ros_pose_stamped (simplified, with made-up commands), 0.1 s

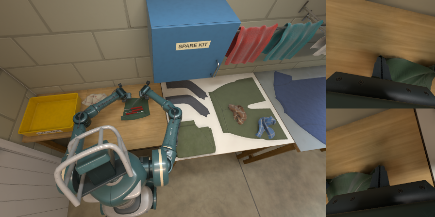R 656 -149 28, 36 1 -93, 1 -100 0, 2. L 643 29 28, 36 1 -93, 1 -100 -1, 1. Base. Camera -56 -201 1080, 49 -6 -87, -9 -100 2
right_pose: {position: {x: 0.6562, y: -0.1487, z: 0.0278}, orientation: {x: -0.983, y: -0.006, z: -0.185, w: 0.003}}
right_gripper: {position: 0.0020}
left_pose: {position: {x: 0.6435, y: 0.0286, z: 0.0277}, orientation: {x: -0.983, y: -0.005, z: -0.181, w: 0.005}}
left_gripper: {position: 0.0010}
base: {forward: 0.0000, left: 0.0000, turn_left: 0.000}

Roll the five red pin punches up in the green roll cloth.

right_pose: {position: {x: 0.6623, y: -0.1514, z: 0.0279}, orientation: {x: -0.981, y: -0.006, z: -0.194, w: 0.001}}
left_pose: {position: {x: 0.6489, y: 0.0254, z: 0.0277}, orientation: {x: -0.982, y: -0.006, z: -0.191, w: 0.003}}
left_gripper: {position: 0.0005}
